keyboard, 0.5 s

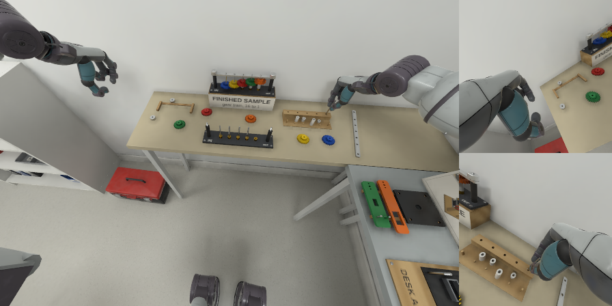R 433 496 557, -9 99 5, 1 -5 100, 0, tips 22 45 152, 25 68 155, 9 54 87. L -408 371 501, -1 100 1, -10 1 -100, 18, tips 24 -31 133, 26 -85 136, 9 -54 93. Base. Camera 576, 0 84 54, 100 0 0

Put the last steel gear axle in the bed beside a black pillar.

R> a84 r38 s33 e1 middle 0 1 -3
